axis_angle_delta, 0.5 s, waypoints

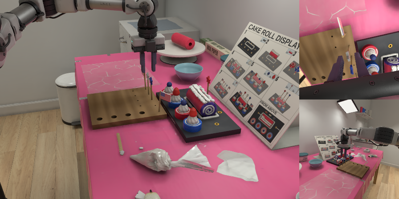R 725 173 886, 0 0 -100, 100 -2 0, 28. Base. Camera 455 -801 1280, 24 86 -46, 96 -28 -1

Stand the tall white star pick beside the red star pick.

position: 0.0 0.0 -2.7
base: 0.0 0.0 0.0
